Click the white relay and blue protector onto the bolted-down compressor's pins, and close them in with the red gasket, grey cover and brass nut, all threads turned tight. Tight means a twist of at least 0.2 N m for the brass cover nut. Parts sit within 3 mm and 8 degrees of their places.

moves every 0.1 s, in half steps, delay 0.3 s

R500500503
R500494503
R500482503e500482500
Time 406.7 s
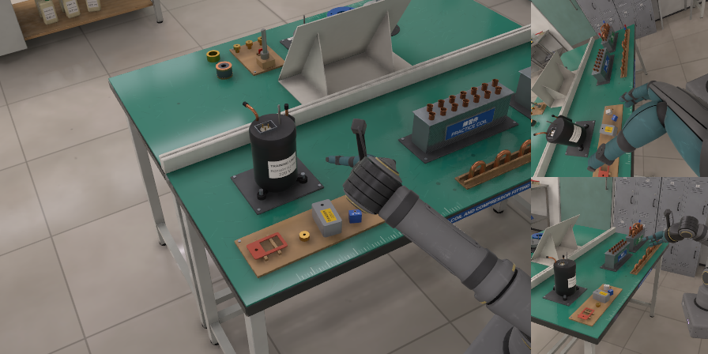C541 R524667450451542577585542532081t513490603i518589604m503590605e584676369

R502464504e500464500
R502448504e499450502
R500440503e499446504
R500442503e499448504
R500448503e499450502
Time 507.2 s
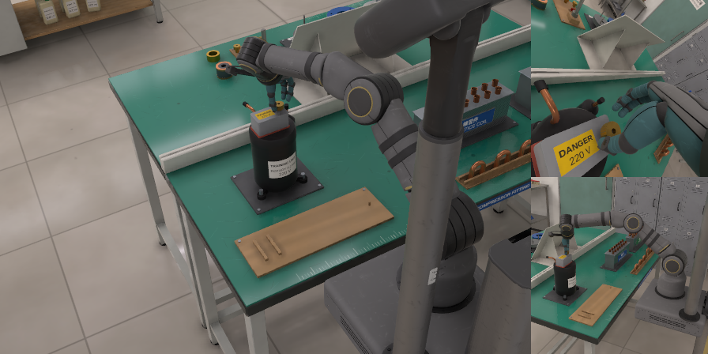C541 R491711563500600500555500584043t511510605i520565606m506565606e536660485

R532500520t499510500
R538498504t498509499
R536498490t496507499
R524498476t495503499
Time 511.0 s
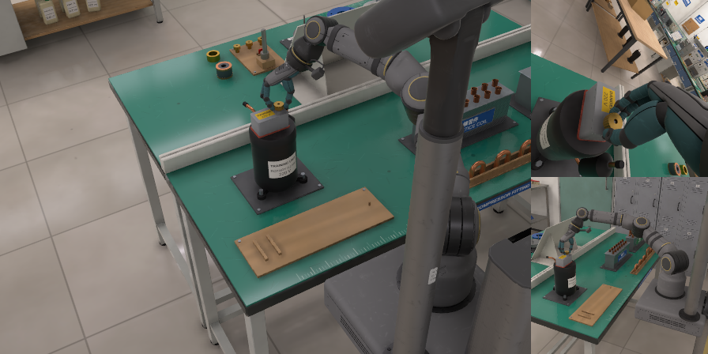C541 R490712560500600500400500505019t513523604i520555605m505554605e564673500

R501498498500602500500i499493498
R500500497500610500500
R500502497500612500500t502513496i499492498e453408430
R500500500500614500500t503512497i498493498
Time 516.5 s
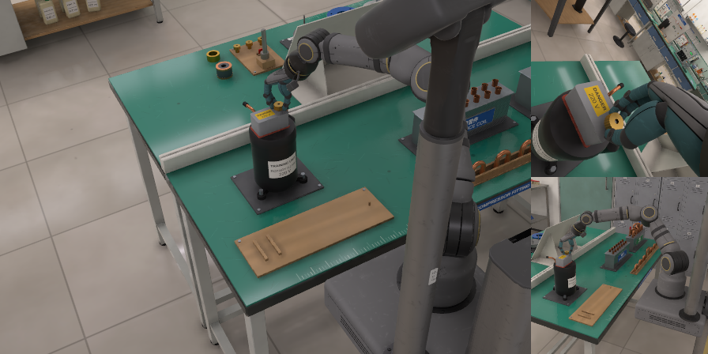C541 R490712560501600500428501569018t510524604i521554605m505555604e565654489

hold
hold
R500500500498540499500
R500500500498578499500
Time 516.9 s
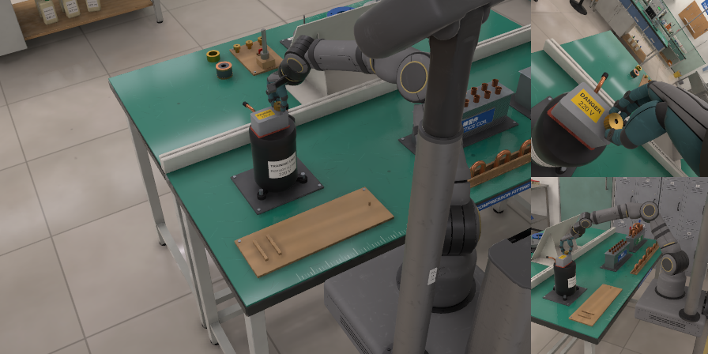C541 R490712560500600500454500589017t510524604i521554605m505554605e559649483

R499498502500606500500
R499498502501612498500t507516495m500494498
R500498503501614498500e418546517
R502498501501608498500
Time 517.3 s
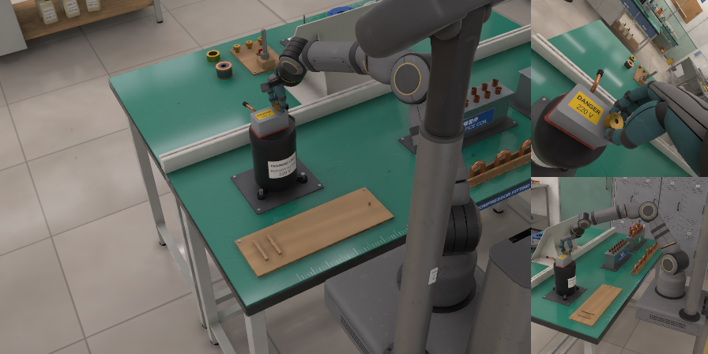C541 R490712560500600499473501596017t510525604i521554605m505554605e554648481

R502498501501578498500
Rt511517495m500495498
R500500500
hold
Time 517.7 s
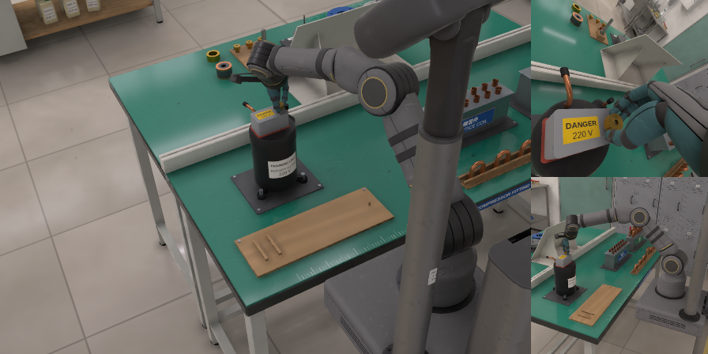C541 R490712560500600499539501592017t508524604i521553605m505554605e540654483

hold
hold
hold
hold
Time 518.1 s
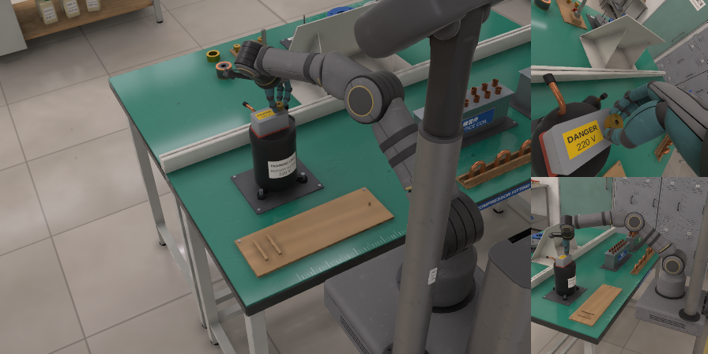C541 R490712560500600500554500584017t512524604i521553605m505555605e536658484

R504500501
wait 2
Rt505513496i498494498m500495498
Rt502504499i499498499m500498499
Rt500499500i500501500m500501500
Rt500499500i500501500m500501500
Rt501499500i500502500m500502500
Rt501498500i500502500m500503500
Rt501495500i500505500m500505500
Rt501495500i500505500
Rt500497500
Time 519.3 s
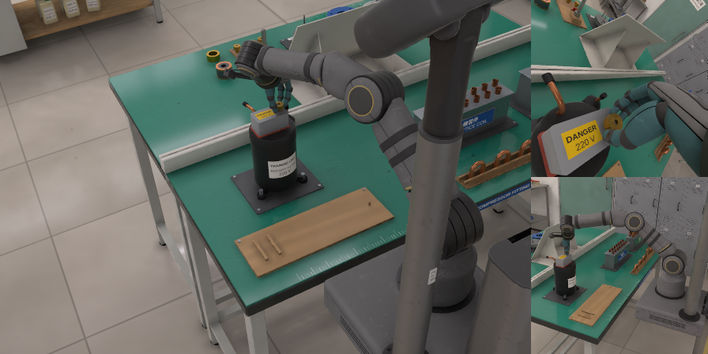C541 R490712560500600500554500584021t512522604i521555605m505556605e536658484

Rt500499500i499502500
R500498500500494500500
R502496501500460500500
R502494501502420501500
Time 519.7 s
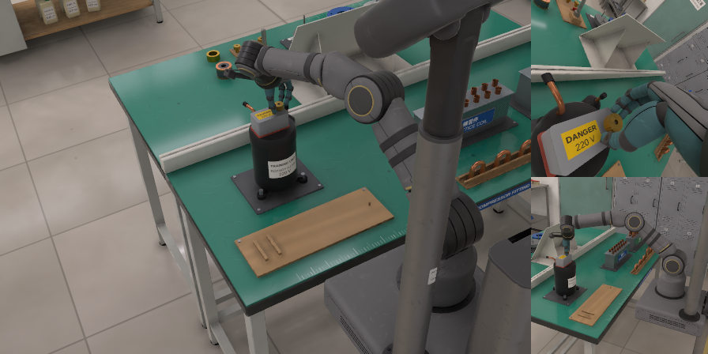C541 R490712560500600500554500584031t513517604i521560605m505561605e536658484

R503492500500392503500
R504496498499382502500
R503498500500380500500e592480503
R501500498502378501500
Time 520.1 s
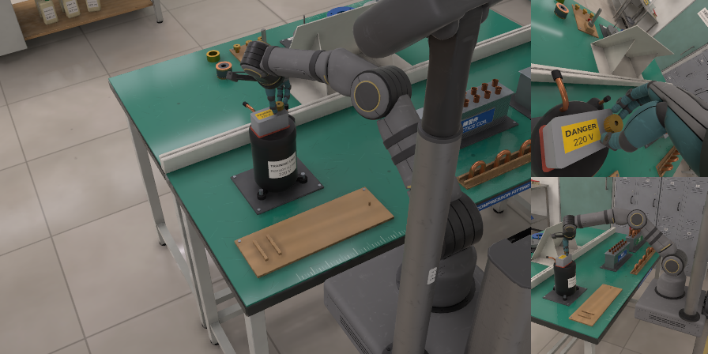C541 R490712560500600500535500594031t512517604i520561605m505561605e541653482

R502502501502380501500
R502502504500386503500t500503500i500498500m500498500
R503498505502420504500t500505500i500496500m500496500
Rt500505500m500496500
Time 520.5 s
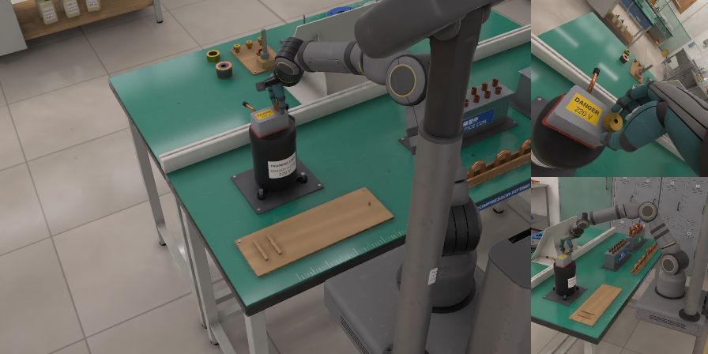C541 R490712560501600499464501593031t512517604i520561605m505561605e556648482

Rt500505500i500496500m500495500
Rt500504500i500496500m500496500
Rt500504500i500498500m500496500
Rt500504499m500498499
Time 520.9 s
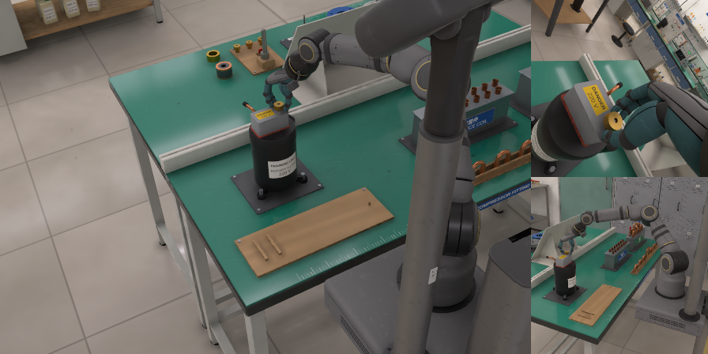C541 R491712560500600501422499562024t513521604i520558605m505558605e567656490

Rt501515495i499493498m500494497
Rt503525490i498488496m500489495
Rt503527488i498486495m500488494
Ri498485495m500487495
R498498499500512500500t504526489
R498498499500524500500m499488495
R498500499498534499500
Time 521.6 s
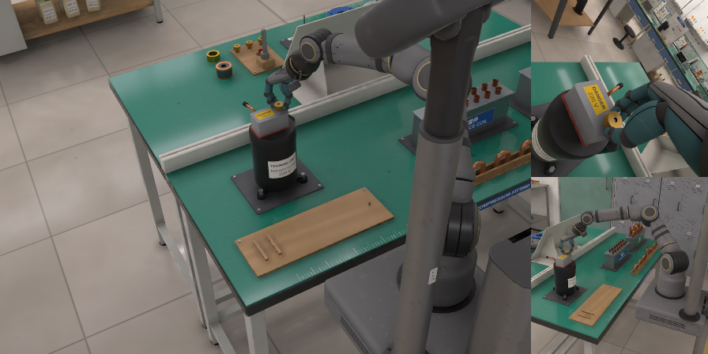C541 R491712560500600501421499562016t512526604i520556605m505553604e567656490

R498500499498536499500
R498500499500536500500e475480480
R500498500500534500500
R500498500500524500500t509526489
